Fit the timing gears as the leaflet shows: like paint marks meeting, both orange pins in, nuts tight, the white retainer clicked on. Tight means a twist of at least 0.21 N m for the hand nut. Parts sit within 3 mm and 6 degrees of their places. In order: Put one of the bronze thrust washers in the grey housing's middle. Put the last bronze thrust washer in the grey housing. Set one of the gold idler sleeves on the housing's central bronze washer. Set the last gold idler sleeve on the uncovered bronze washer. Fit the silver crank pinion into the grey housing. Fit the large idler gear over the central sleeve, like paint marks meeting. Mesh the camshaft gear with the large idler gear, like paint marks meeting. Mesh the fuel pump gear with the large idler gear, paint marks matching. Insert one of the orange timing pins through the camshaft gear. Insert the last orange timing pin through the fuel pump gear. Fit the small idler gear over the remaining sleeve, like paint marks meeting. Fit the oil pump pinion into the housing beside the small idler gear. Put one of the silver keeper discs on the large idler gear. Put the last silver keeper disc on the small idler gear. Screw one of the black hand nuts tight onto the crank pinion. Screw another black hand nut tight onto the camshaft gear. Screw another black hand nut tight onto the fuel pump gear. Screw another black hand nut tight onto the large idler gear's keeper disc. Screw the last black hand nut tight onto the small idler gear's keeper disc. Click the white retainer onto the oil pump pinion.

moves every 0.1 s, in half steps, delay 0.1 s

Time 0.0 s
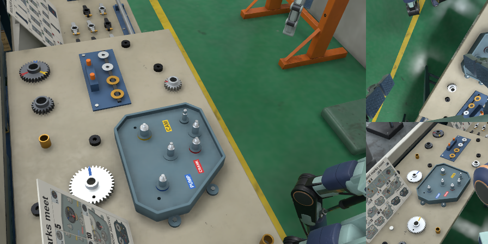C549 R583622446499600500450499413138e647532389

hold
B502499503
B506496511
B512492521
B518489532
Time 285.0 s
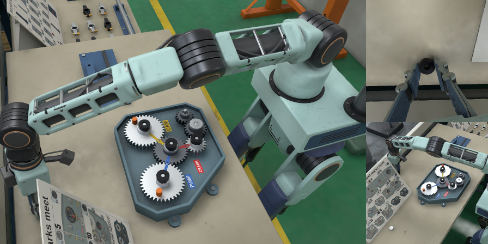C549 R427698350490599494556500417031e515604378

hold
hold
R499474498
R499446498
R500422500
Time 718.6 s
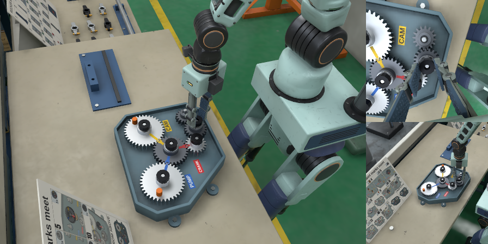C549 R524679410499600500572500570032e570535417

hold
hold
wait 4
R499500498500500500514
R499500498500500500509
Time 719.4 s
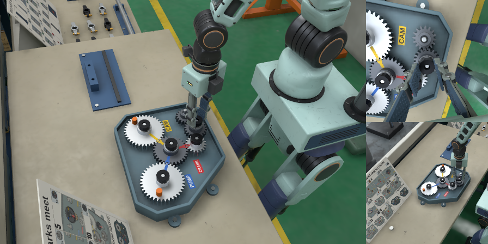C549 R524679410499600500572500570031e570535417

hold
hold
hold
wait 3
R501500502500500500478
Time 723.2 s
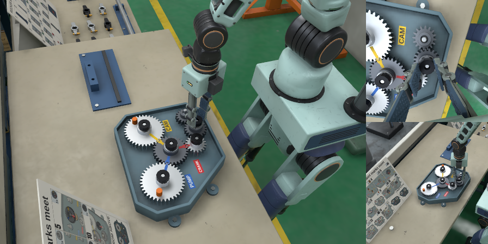C549 R524679410500600500572500570031e570535417

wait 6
R500500500500500500478
hold
hold
hold
hold
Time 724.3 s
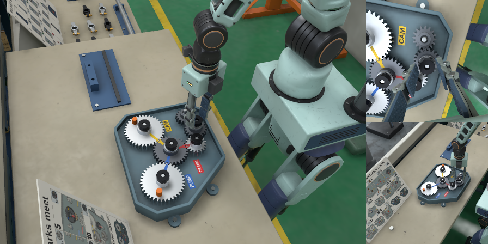C549 R524679410500600500572500570040e570535417

hold
hold
hold
hold
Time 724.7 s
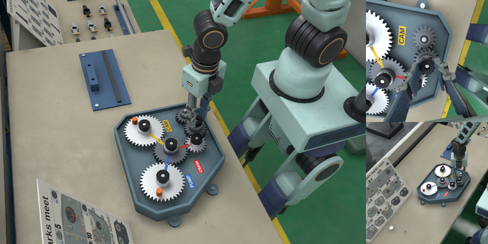C549 R524679410500600500572500570032e570535417

hold
hold
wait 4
R499500498500500500515
R499500498500500500509
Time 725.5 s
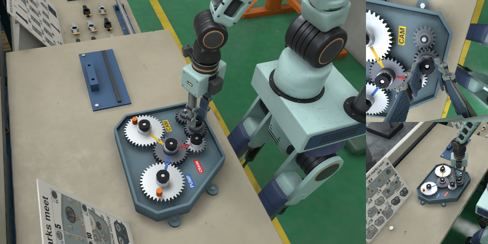C549 R524679410500600500572500570031e570535417

hold
hold
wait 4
R501500502500500500478
hold
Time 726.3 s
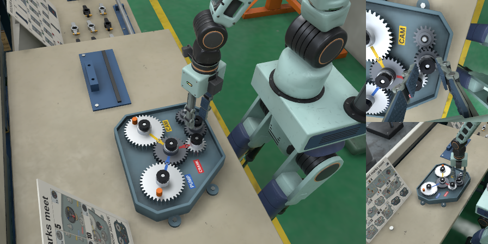C549 R523679410500600500572500570040e570535417

R500500500
hold
hold
hold
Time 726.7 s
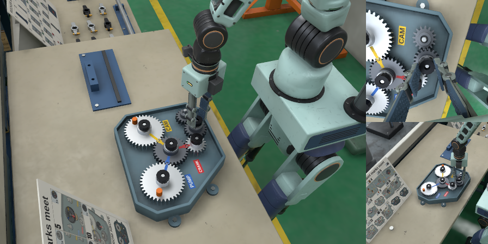C549 R524679410500600500572500570031e570535417

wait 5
R500500500498500501514
R500500500498500501509
R500500500500500500500
hold
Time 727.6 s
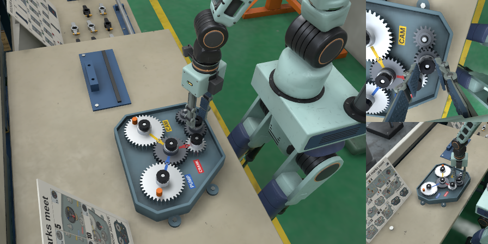C549 R524679410499600500572501570040e570535417

hold
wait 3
R500500500500500500478
hold
hold
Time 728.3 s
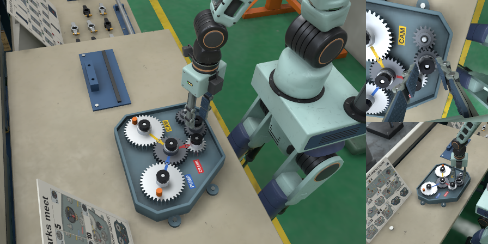C549 R524679410499600500572500570039e570535417

hold
hold
hold
hold
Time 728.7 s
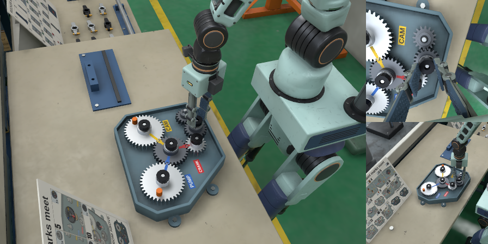C549 R524679410499600500572500570031e570535417

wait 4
R499500498500500500515
R499500498500500500509
hold
hold
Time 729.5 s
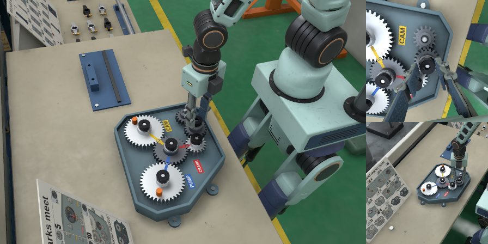C549 R523679410499600500572500570041e570535417

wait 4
R500500500500500500478
hold
hold
hold
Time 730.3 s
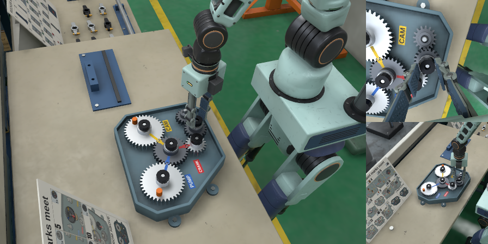C549 R524679410500600500572500570032e570535417

hold
hold
hold
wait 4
R500500500500500500514
